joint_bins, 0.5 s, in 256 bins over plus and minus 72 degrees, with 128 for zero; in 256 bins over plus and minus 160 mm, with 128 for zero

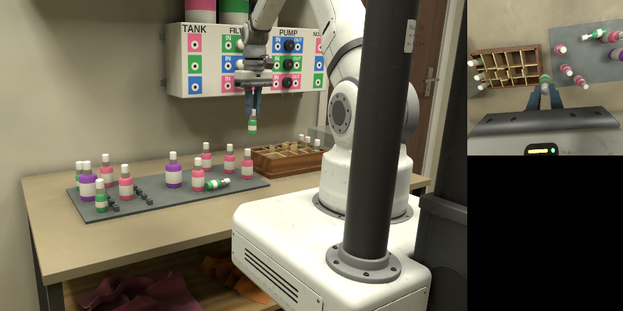R joints 15 35 88 0 57 -14, 634 -151 198, 0 0 -100, 1 100 0, 17. Torso joints 496. Base. Camera -368 515 382, 83 -50 -26, -51 -86 2

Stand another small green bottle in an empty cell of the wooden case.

145 142 102 128 140 111 0 128 128 128 128
